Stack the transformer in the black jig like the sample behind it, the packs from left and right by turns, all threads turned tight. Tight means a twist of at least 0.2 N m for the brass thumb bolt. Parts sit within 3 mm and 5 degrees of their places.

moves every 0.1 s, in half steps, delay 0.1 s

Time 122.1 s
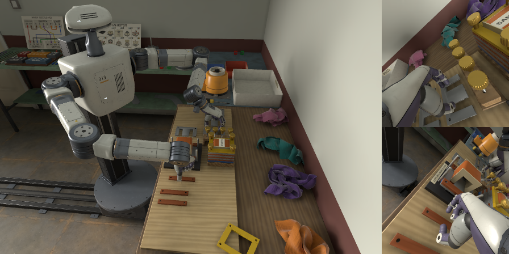C538 R488690411498599486511514598016t517525607i517569608m506544574r490540566l479539559e411627396 L530685488504600500400504504043t515482625i524425625m506425625r490460566l479461560e513622571

R502504525
R502500525
R503500523
R502500519e504492502
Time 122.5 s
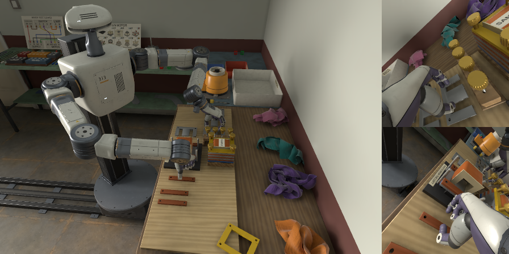C538 R489691415498599486511514598016t517525607i517569608m506544574r490540566l479539559e411628396 L530685488504600500400504504043t515482625i524425625m506425625r490460566l479461560e513622571

R502500514
hold
hold
hold
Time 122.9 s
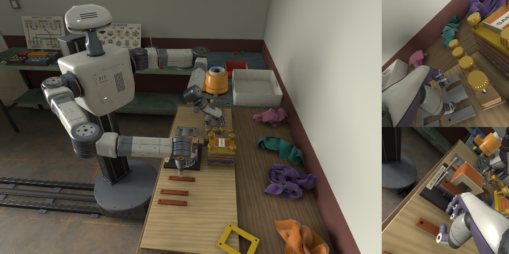C538 R489691418498599486511514598016t517525607i517568607m506544574r490540566l479539559e412627396 L530685488504600500400504504043t515482625i524425625m506425625r490460566l479461560e513622571

R500492491t500499500i500502501
R497484477
R491480456503500499500i500501500
R485484442507500499500
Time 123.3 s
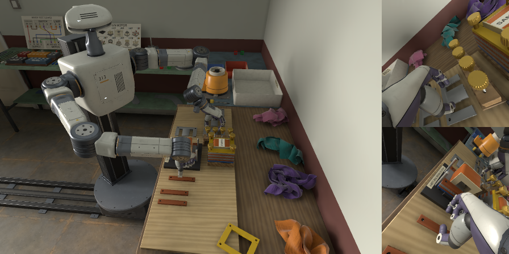C538 R489689415498599487511514599017t517524607i517570608m506544574r490540566l479539559e411626396 L530685488504600500400504504043t515482625i524425625m506425625r490460566l479461560e513622571

R478498424512498499500
R475512410516498499500
R476516417514500498500
R482512439512500499500
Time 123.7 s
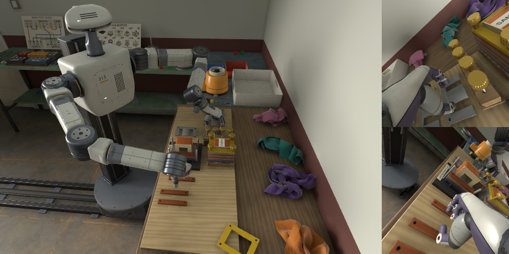C538 R484689399500600496510504599017t517524607i517570608m506544574r490540566l479539559e409628395 L530685488504600500400504504043t515482625i524425625m506425625r490460566l479461560e513622571

R491506467
R499502488
hold
hold
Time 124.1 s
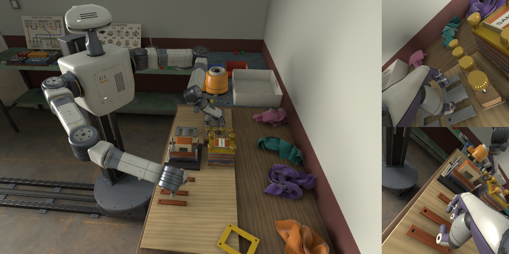C538 R483690393500600500510500600017t517524607i517570608m506544574r490540566l479539559e410630396 L530685488504600500400504504043t515482625i524425625m506425625r490460566l479461560e513622571

R499514502 L501512498
R498528504 L500524500
R499530506 L500530500502500501500
R500518509500502500500e499502497 L500526500
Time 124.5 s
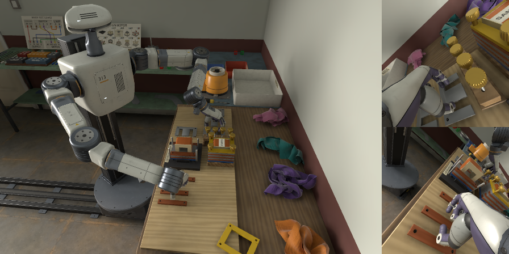C538 R483694393500600499510501600017t517524607i517570608m506544574r490540566l479539559e410632397 L530689488503600500400503504043t515482625i524425625m506425625r490460566l479461560e513623570

R500510513 L498518499
R501504516 L498512499
R501500516
R502502514
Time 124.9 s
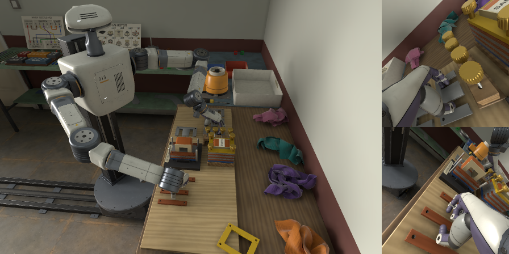C538 R483696396500600499511501599018t517524607i517570608m506544574r490540566l479539559e409632396 L529692488503600500400503504043t515482625i524425625m506425625r490460566l479461560e513624569

R501506507t500501499 Lt500499500
R500510500
hold
hold
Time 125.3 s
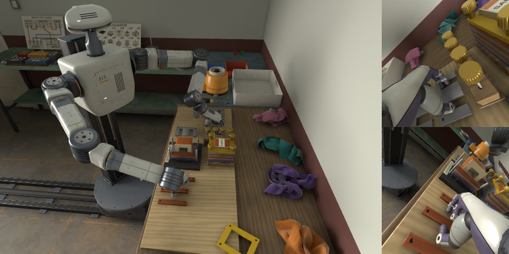C538 R483697397500600499511501599017t517524606i517570608m506544574r490540566l479539559e409633396 L529692488503600500400503504042t515482625i524425625m506425625r490460566l479461560e513624569

hold
Ri500495500 Lt500495500i500505500m500505500
Rt500500501 L500502500
Ri500495500 Lt500494500i500505500m500505500
Ri501495500 Lt500499500i500505500m499500500
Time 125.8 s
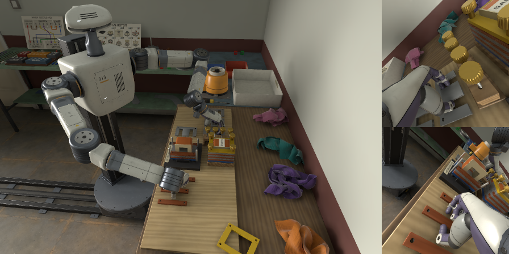C538 R483697397500600500511500599015t517524606i517566608m506544574r490540566l479539559e409633396 L530692488503600500400503504036t515479625i524429625m506428625r490460566l479461560e513624569

Ri501495500 Lt500493498i500503499m500503499
Ri501495500 L502504501t501479494i499509497m500510496r500500498l500500498
Rt500500499i500495500 L500506500t503466488i498515495m500516494r500500497
Ri500495500 Lt504463486i498517495m499517494l501500497
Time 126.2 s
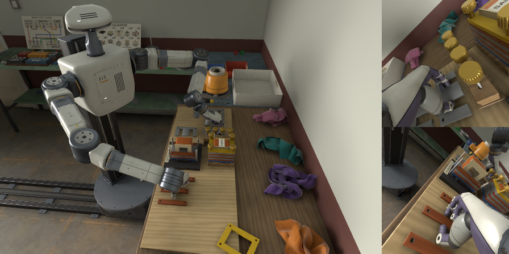C538 R483697397500600500511500599013t517524607i518560608m506544574r490540566l479539559e409633396 L529692488503600500400503504033t515477624i524430625m506429625r490460565l479461559e513625569

R502502501i500495500 Lr500500497
Ri501495500 Lt504471490i498513497m499513496r500500497l501499497
R503502499i501495500
Ri500499500 L501508503t504475490i499512497m499514495r500500497l500500498
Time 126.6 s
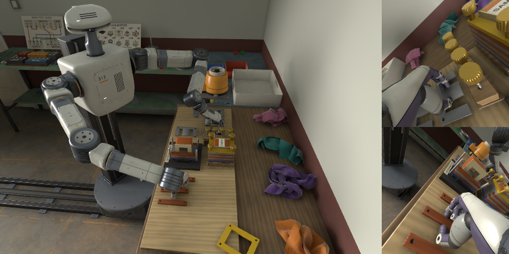C538 R483697397500600500511500599011t517524606i519555608m506544574r490540566l479539559e409633396 L529691488504600500400504504023t514470623i523434624m506431625r490460561l479460556e513624569

R501506498t500508498i501494496m500500499r500500499l500500499 L501508503t504473489i499512496r500500497l500500498
Rt501516495i502487491m500500497r500500497l501500497 Li499513496m500515494l500500498
Rt502521492i504483487 Lt504471488r500499498l500499498
Rt502518491i504481486m500500497r500500497 L501506503
Rm500500497r500500497l501501497
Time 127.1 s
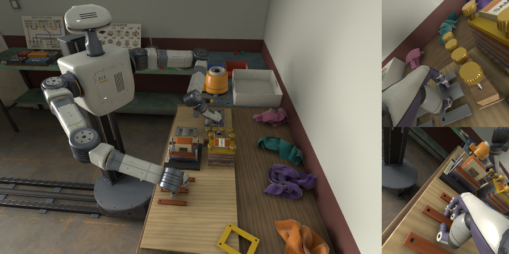C538 R483696397500600499511501599007t517528608i519557609m506544571r490540563l479539557e409633396 L529691488504600500400504503023t515470623i524434624m507431625r491460558l479459553e513624569

Rm500500497 L502508501r499499499l500499498
Rm500500497r500500497
Rm500500497r500501497l500500498
Lr500499499
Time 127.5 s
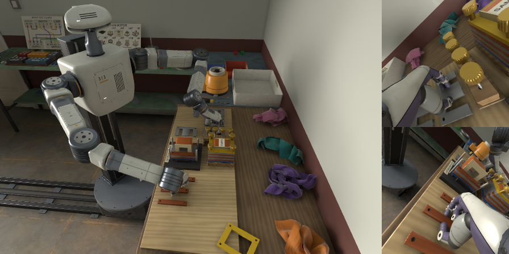C538 R483696397500600499511501599007t517529608i519558609m507544568r490540560l479540554e409633396 L529691488504600500400504503023t515470623i524434625m507431625r490459557l478458551e513624569

Rm500500497r500501497l500500498
hold
R503502499
Rm500501498r500501499l500501499
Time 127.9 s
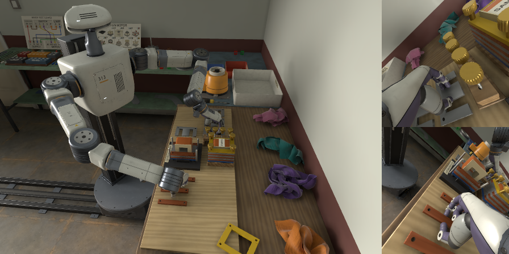C538 R483696397500600499510501599006t517529608i519558610m507544565r490541557l479540552e409632396 L529691488504600500400504503023t515470623i524434625m507431625r490458556l478458551e513624569

hold
R502502501
Rr499501499l500501499
hold
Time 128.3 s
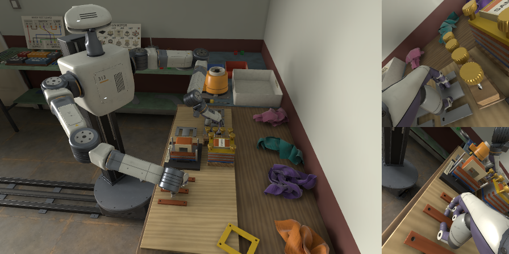C538 R483696396500600499510501599007t517529608i518558610m507545563r490542556l478541551e409632396 L529691488504600500400504503023t515470623i524434625m507431625r490458556l478458551e513624569

hold
hold
Rt500515491i504480486r500501500
R502504501t500508497i502489494
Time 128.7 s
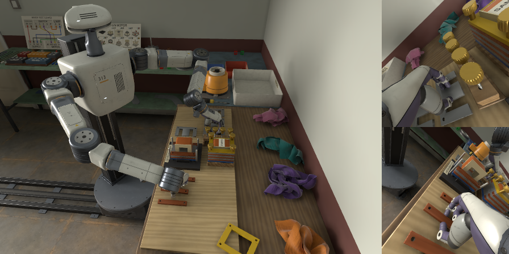C538 R483696397500600499511501599007t518529608i518558610m507545563r490542556l478542551e409632396 L529691488504600500400504503023t515470623i524434625m507431625r490458556l478458551e513624569

R501508503t500499500i500500501r500499500
Rt500497500i500502500r500499500
R501508503t499495501i499505500
Rt498491500i498515499m500499503r500499502l500499502
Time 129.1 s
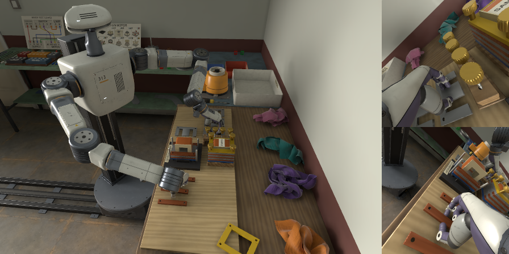C538 R483697397500600499511501599010t518527608i519559609m507545563r490542556l478542550e409633396 L529691488504600500400504503023t515470623i524434625m507431625r490458556l478458551e513624569

R502506501t498490500i498516498m500499507r500499503l501498505
Rt498491500i498514498m500498507r500499507l500499504
Rt499494498m500500506r500499506l501499506
Ri499502499m500500505
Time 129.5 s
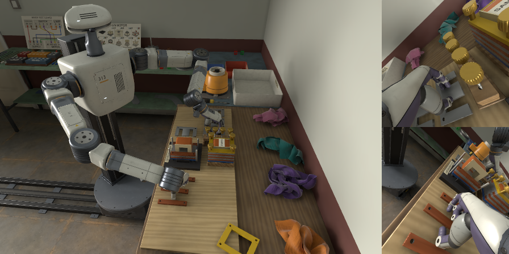C538 R483697397500600499511501599024t516519607i516574607m507543570r490541561l478540555e409633396 L529691488504600500400504503023t515470623i524434625m507431625r490458556l478458551e513624569

Ri500499500r500500504l501499504
Rt500499499i500497500r500500502
Rt500500499i500496501r500500502
Rt501500499i501496501
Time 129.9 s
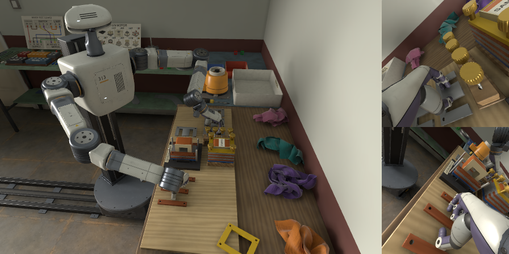C538 R483697397500600499511501599025t516518606i517572607m507543574r490540566l479539559e409633396 L529691488504600500400504503023t515470623i524434625m507431625r490458556l478458551e513624569

Rt501504500i500497501
hold
Rt500504500
Rt500503500
hold
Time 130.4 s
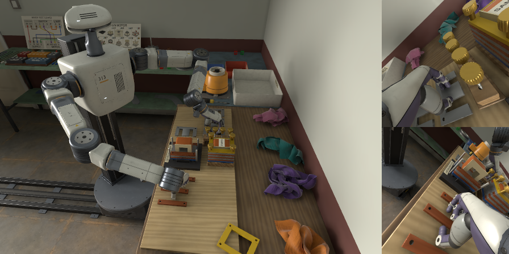C538 R483697397500600500511500599020t517521606i517571608m507543574r490540566l479539559e409633396 L529691488504600500400504503023t515470623i524434625m507431625r490458556l478458551e513624569

Rt500505499i501494498r500500499l500500499
R502494496t501511497i502487495m500500497r500500497l500500498 L502504501
R503482497t501515495i503484493l501500497 L502498501
R504470500t500497501i499504502m500500501r500500501l500500501 L500490500
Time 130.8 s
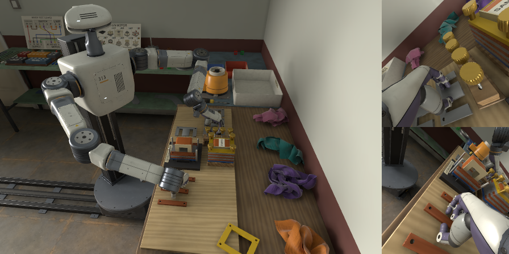C538 R483696397500600500511500599005t517531604i519560603m507543571r490540563l479539558e409632396 L529691488503600500400503503022t515470623i524434625m507431625r490458556l478458551e513624569

R502466501500498500500i498510504 L500480500
R500472500l500500502 L500470500
L500464500
L498470499
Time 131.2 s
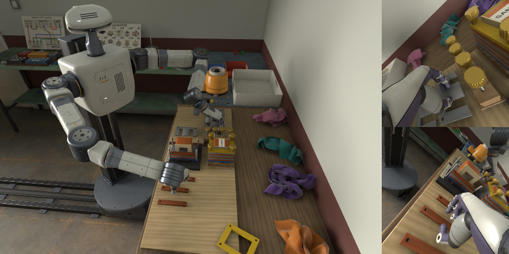C538 R483690397500600499510501600016t517525606i517569607m507543574r490540566l478539559e409630395 L530688488503600500400503503022t514470623i524435624m507431625r490458556l478458551e513623570

hold
hold
L500498500
hold
R498508499501502498500
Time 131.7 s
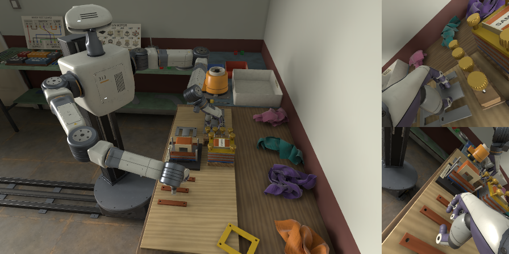C538 R483690397500600500510500600017t517524606i517570607m507543574r490540566l479539559e409630395 L529685488503600500400503504022t514470623i524435624m507431625r490458556l478458551e513622570

R497518501503506499500
R496526500502508501500
R497526501500506500500
R500520500
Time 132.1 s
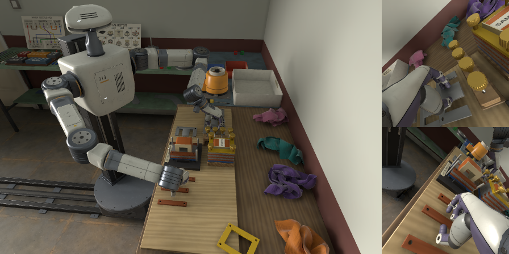C538 R483695397500600500514500599017t517524606i517570607m507543574r490540566l479539559e408633395 L529685488503600500400503504022t514470623i524435624m507431625r490458556l478458551e513622570

R500514500
R500508500
hold
hold
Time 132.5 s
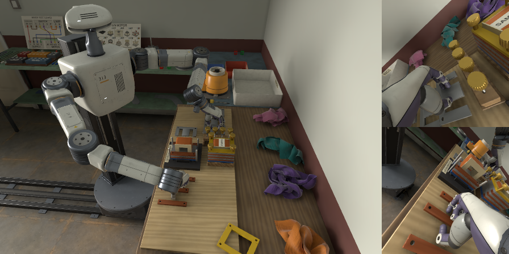C538 R483697397500600500514500599017t517524606i517570607m507543574r490540566l479539559e408634395 L529685488503600500400503504022t514470623i524435624m507431625r490458556l478458551e513622570

Rt500501500i500499500
Rt500505500i500495500
hold
Ri500495500
Ri501495500
Rt500501500
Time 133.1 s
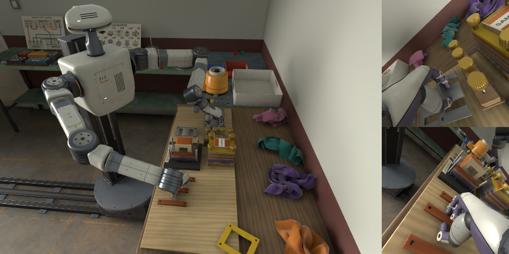C538 R483697397500600500514500599010t517529606i518565607m507543574r490540566l479539559e408634395 L529685488503600500400503504022t514470623i524435624m507431625r490458556l478458551e513622570

Rt500497500i500495500
Rt500498500i500499500
Rt501507497i501493496m500500498r500500499l500500499
R498502499t502516494i503488493m500500497r500500497l501500497
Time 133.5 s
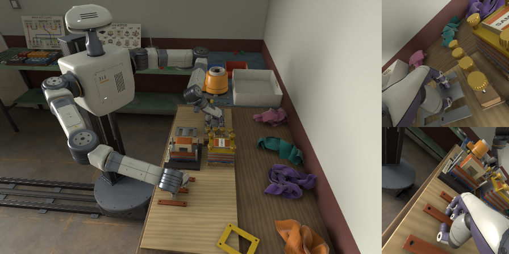C538 R483697397500600500514500599009t517527606i518561608m507543574r490540566l479539559e408634395 L529685488503600500400503504022t514470623i524435624m507431625r490458556l478458551e513622570

Rt503520491i504483490m500500497
R499504502m500500497r500500497
R499504502t502519490i503482489m500500497r500500497l501501497
Rm500500497
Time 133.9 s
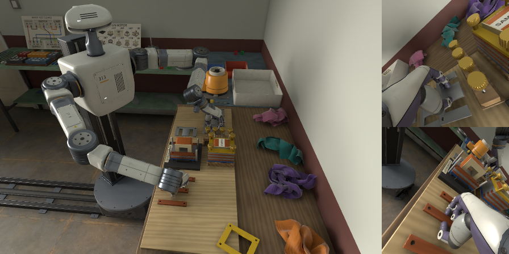C538 R483697397501600500514500599006t517531606i518561607m507543570r490540562l479539556e408634395 L529685488503600500400503504022t514470623i524435624m507431625r490458556l478458551e513622570

Rm500500497r500500497
R499504502m500500497r500501497l500500498
hold
Ri504481488m500500497r500501498l500500498
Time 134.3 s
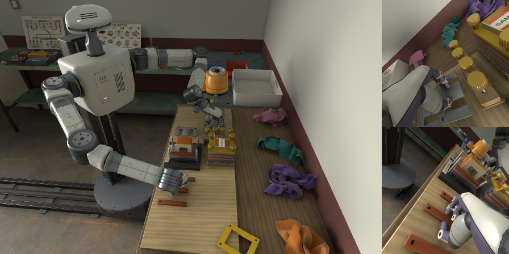C538 R483697397500600500514500599006t517531606i518561608m507543567r490540559l479540553e408634395 L529685488503600500400503504022t514470623i524435624m507431625r490458556l478458551e513622570

hold
hold
R499500502m500501498r499501499l500501499
R499494502
R500486500
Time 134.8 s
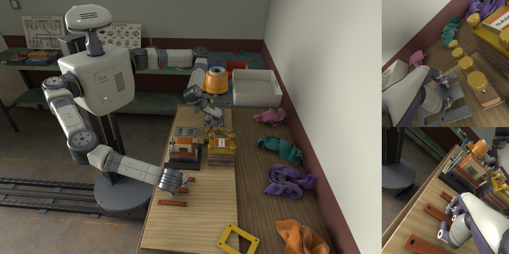C538 R483697397500600500514500599006t518531607i519561608m507544564r490541557l479540552e408634395 L529685488503600500400503504022t514470623i524435624m507431625r490458556l478458551e513622570

R500478500m500501500r500501499l500501499
R500472500
R500468500
R500474500
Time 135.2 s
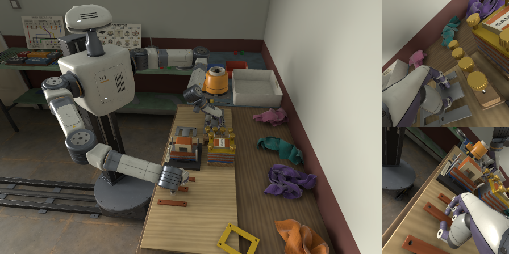C538 R483693397500600500514500599006t519531607i519561608m507545563r490542556l478541551e407632394 L529685488503600500400503504022t514470623i524435624m507431625r490458556l478458551e513622570

hold
hold
hold
L490480498
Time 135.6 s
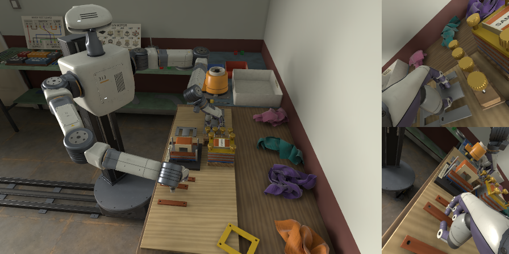C538 R483690397500600500514500599006t519531607i519561608m507545563r490542556l478542551e407631394 L529685488503600500400503504022t514470623i524435624m507431625r490458556l478458551e513622570

L481462494
L470444489500498500500
R498498499 L460432486e505476478
L451420482500498500500e508466473
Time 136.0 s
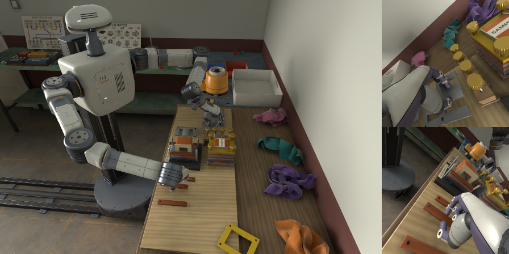C538 R483690397500600500514500599006t519531607i519561608m507545563r490542556l478542551e407631394 L526679487503600500400503503022t514470623i524435624m507431625r490458556l478458551e514620569

L444418479500498500500e510466463
L431436473500496500500e507472446
L419460470500496500500e507470431
L414502467500496500500e504468418
